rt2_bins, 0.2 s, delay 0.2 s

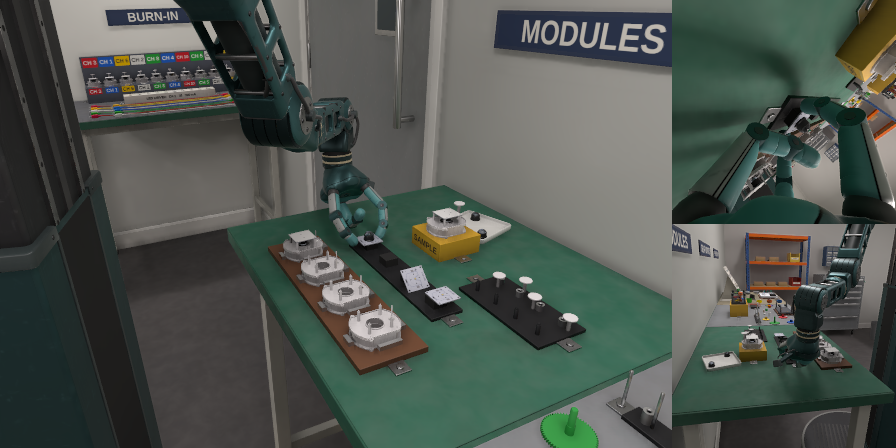R 319 286 13, 18 -70 -69, 18 -67 72, 44, tips 0 30 106, 27 16 153, -26 15 153. Base. Camera 133 -533 429, 15 90 -42, 98 -17 -2

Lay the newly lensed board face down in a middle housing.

0 128 128 131 137 131 128 205 128 128 128 128 128 128 128 128 128 128 128 128
